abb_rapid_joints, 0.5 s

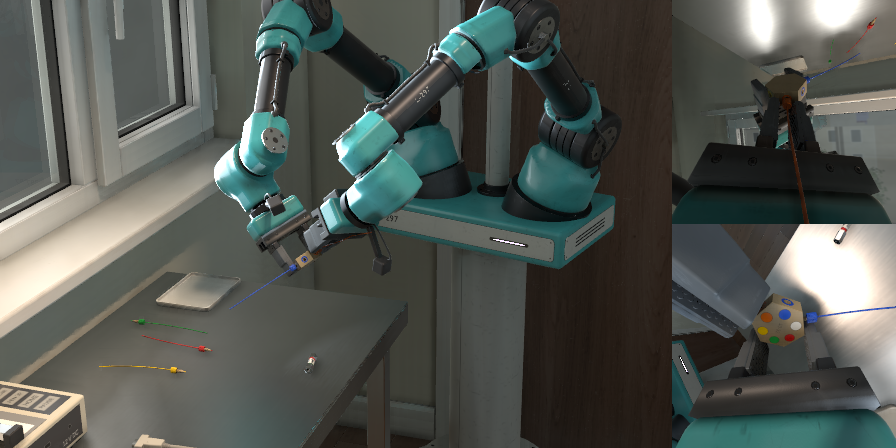R joints -13 53 80 27 47 -67, 686 -9 898, -2 64 -77, 87 -37 -33, 44. L joints -9 49 79 38 52 -121, 694 32 945, 1 -76 -65, 95 -18 23, 15. Camera 2128 1088 1611, -77 -55 -34, -57 82 -2
T_ROB_R: MoveAbsJ [-12.7,52.7,80.4,27.1,47.1,-66.6], vmax, fine, tool0;
T_ROB_R: g_MoveTo 44.4;
T_ROB_L: MoveAbsJ [-9.3,49.4,78.9,37.6,52.5,-121.4], vmax, fine, tool0;
T_ROB_L: g_MoveTo 15.1;

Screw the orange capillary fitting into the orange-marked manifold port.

T_ROB_R: MoveAbsJ [-12.7,52.7,80.4,27.2,47.1,-66.7], vmax, fine, tool0;
T_ROB_R: g_MoveTo 34.5;
T_ROB_L: MoveAbsJ [-8.9,50.8,75.9,36.9,53.7,-62.0], vmax, fine, tool0;
